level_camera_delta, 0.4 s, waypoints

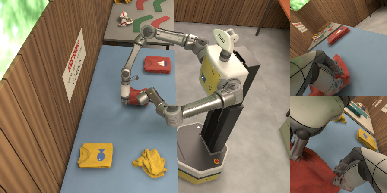R -74 1529 1323, 0 99 11, -6 11 -99, 3, tips 17 41 135, 26 59 136, 10 61 137, -11 54 132. L 64 1527 1313, 1 99 11, -5 11 -99, 0, tips 18 -48 131, 28 -63 136, 7 -65 135, -12 -60 132. Base. Camera 1590, 3 74 67, 100 -4 0

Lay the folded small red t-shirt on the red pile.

R500465511503499499497t507548471i492471485m496482490r500497499 L501465511503500500499t504465479i492527487m499516493r500503500 B500500500
